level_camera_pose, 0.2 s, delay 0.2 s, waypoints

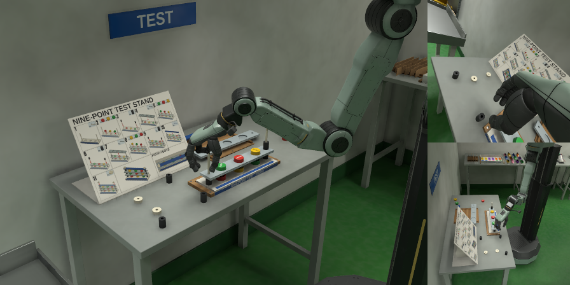R -29 730 1360, 1 100 0, -96 1 28, 33, tips 19 30 148, 31 82 150, 8 82 150, -13 48 79. Base. Camera 863, 0 43 90, 100 0 0
R493683590501600500404501528033t500500500i500500500m500500500r500500500 B500500500

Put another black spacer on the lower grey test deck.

R493696590500600500404500528033t500501500i500498500 B500500499
